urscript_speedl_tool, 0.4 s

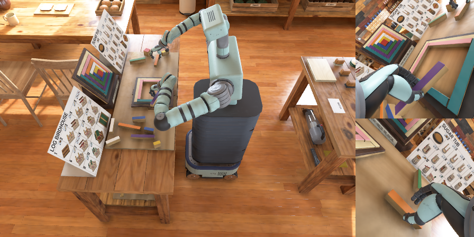R -167 1193 1455, 0 100 0, -99 0 12, 34, tips 13 16 105, 18 62 105, 4 62 105. L -140 1152 1041, 1 100 0, 92 -1 -38, 14, tips 13 -26 104, 17 -53 105, 3 -53 105. Base. Camera 2048, -1 80 60, 100 1 0

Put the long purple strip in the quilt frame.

speedl(in_tool([-0.002, 0.000, 0.001, 0.00, 0.00, 0.00]), a=5) # right
rq_move(148) # right
set_thumb([0.000, 0.000, 0.000]) # right
set_index([0.000, 0.000, 0.000]) # right
set_middle([0.000, 0.000, 0.000]) # right
speedl(in_tool([0.216, -0.004, 0.041, 0.00, -0.01, -0.80]), a=5) # left
rq_move(254) # left
set_thumb([0.000, 0.000, 0.000]) # left
set_index([0.000, 0.000, 0.000]) # left
set_middle([0.000, 0.000, 0.000]) # left
set_base([0.000, 0.000, 0.000])
